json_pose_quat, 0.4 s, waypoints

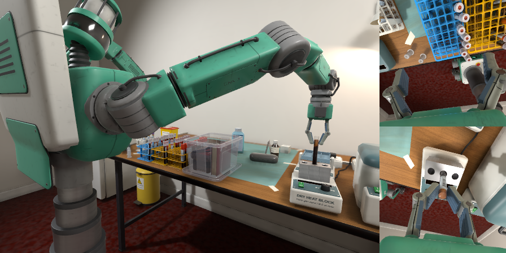R 572 -613 950, -4 0 -100, 12 -99 -1, 15. L 512 218 948, 0 0 -100, 0 -100 0, 116. Base. Camera -270 -650 1099, 80 58 -14, 59 -81 1
{"right": {"position": [0.572, -0.613, 0.950], "rotation": [0.002, -0.998, -0.061, 0.020], "gripper": 0.015}, "left": {"position": [0.512, 0.218, 0.948], "rotation": [0.001, -1.000, 0.000, 0.001], "gripper": 0.116}, "base": [0.000, 0.000, 0.000]}

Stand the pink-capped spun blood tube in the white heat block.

{"right": {"position": [0.572, -0.612, 0.920], "rotation": [0.002, -0.998, -0.060, 0.019], "gripper": 0.009}, "left": {"position": [0.512, 0.218, 0.949]}}
